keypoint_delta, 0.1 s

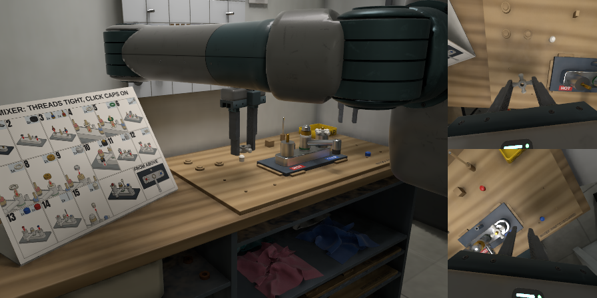R 391 259 1167, 0 100 0, 98 1 -18, 31. L 51 296 974, 0 100 0, 70 0 71, 53. Base. Camera 398, 0 29 96, 100 0 0

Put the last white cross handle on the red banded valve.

R559532507502501500502500500 L556476540497501489503501511 B500500500
